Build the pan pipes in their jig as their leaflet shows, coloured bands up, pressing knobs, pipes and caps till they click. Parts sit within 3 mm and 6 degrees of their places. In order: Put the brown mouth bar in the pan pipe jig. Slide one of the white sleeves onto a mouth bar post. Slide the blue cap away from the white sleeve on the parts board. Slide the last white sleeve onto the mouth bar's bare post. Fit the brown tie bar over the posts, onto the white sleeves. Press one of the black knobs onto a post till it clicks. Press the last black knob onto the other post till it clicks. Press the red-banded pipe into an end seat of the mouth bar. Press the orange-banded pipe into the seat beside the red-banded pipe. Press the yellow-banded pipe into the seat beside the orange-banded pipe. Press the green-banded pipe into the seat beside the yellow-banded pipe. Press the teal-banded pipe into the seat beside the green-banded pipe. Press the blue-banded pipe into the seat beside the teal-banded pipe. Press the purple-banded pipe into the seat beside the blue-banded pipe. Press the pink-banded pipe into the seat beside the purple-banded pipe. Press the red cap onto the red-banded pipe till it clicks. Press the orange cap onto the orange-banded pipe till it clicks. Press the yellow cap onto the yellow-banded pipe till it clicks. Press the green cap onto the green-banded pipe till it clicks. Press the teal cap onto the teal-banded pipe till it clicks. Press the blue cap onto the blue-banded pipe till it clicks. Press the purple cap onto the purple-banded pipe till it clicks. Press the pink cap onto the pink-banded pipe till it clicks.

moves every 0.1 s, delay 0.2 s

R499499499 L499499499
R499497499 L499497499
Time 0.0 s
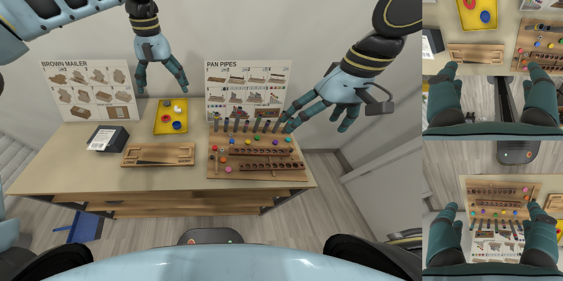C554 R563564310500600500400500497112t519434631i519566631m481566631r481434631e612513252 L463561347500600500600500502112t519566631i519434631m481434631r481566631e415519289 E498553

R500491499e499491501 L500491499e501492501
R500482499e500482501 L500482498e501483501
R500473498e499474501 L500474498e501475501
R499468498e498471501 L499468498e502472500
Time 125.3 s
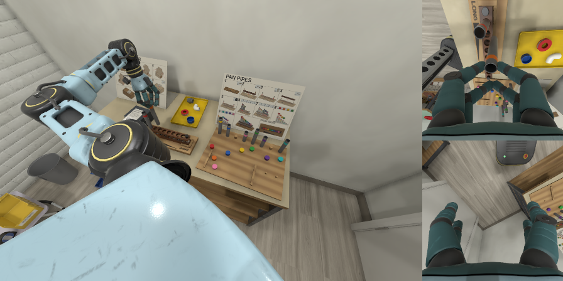C553 R601564226500600500439500579112t519434631i519566631m481566631r481434631e584513151 L431606384519598489533504594014t519512630i519483632m481496627r481506628e408558315 E552553

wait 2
L495502493
L489505488t500482492i500532482m500517489r500482489
L488506486
L490505489
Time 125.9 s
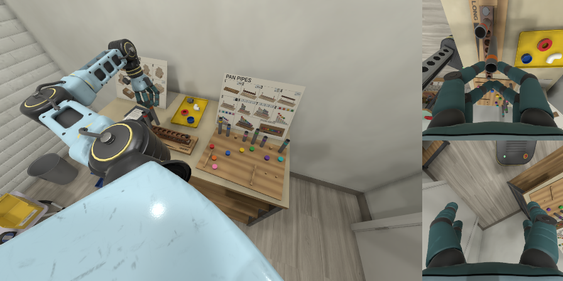C553 R601564226500600500439500579112t519434631i519566631m481566631r481434631e584513151 L430606383519598489533504594014t519513631i519483632m481496627r481506628e407558314 E552553

L494505493
L497506496
L500508498
L500508499
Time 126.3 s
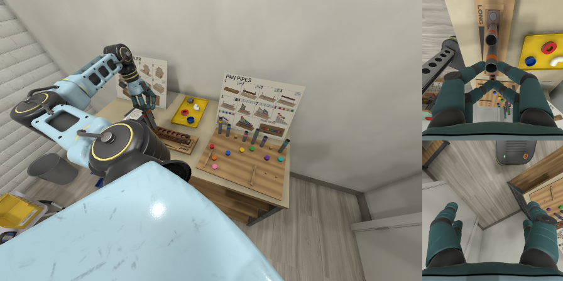C553 R601564226500600500439500579112t519434631i519566631m481566631r481434631e584513151 L427609380519598489533504594014t519513631i519483632m481496627r481506628e406558310 E552553

L500505499
L500502499
hold
hold
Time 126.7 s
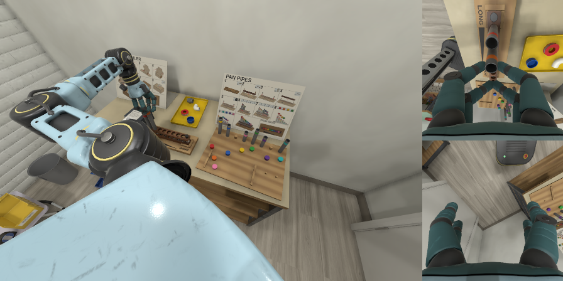C553 R601564226500600500439500579112t519434631i519566631m481566631r481434631e584513151 L426612380519598489533504594014t519513631i519483632m481496627r481506628e405559310 E552553

L500506499e501505501
L500513499
L500519499
L500521499
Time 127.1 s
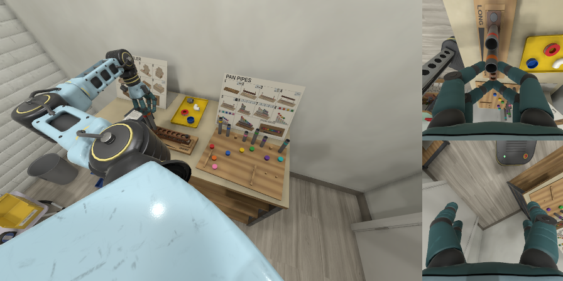C553 R601564226500600500439500579112t519434631i519566631m481566631r481434631e584513151 L427614380519598489533504594014t519513631i519483632m481496627r481506628e406560310 E552553

L500519498
L500515498
L499509498
L500505499
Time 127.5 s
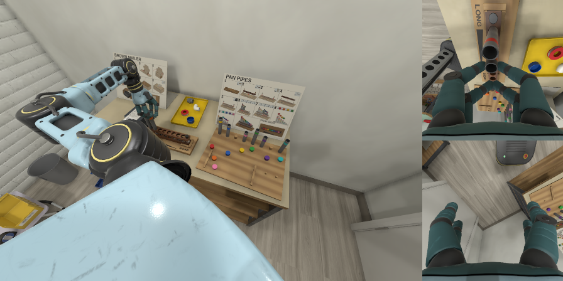C553 R601564226500600500439500579112t519434631i519566631m481566631r481434631e584513151 L427621380519598489533504594014t519513631i519483631m481496627r481506628e406561310 E552553

L500502499
hold
hold
Lt500491496i500517493m500509495r500491495
Lt500499500i500500501m500501500r500501500
